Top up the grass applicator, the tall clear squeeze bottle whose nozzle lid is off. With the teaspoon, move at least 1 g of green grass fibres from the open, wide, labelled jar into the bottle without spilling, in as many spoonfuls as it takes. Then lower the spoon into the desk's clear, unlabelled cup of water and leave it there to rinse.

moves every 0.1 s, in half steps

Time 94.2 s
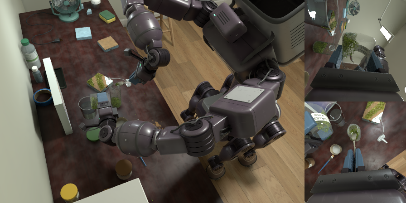C551 R490707442444583507513500599007e484642515 L459716423473500596496400499063e544675355

R500498500
hold
hold
hold
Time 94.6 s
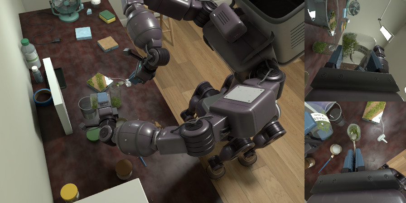C551 R490706442445583507513500599007e484642516 L459716423473500596496400499063e544675355

hold
R500500500
R497498500500500497500
R494494500499500493500
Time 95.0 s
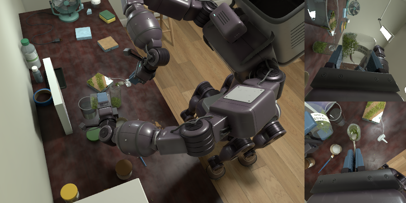C551 R490706442445583507513500599007e484642516 L459716423473500596496400499063e544675355

R489488503498500483500
R484482504495500472500
R479480504495500463500
R477482502494500462500
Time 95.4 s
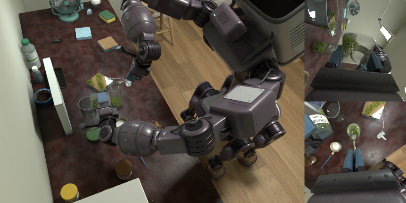C551 R487703443460592505513500599007e483643523 L459716423473500596496400499063e544675355

R477484502494500462500e498510535
R479484504494500462500e499508531
R479486504494500462500
R477488502495500463500
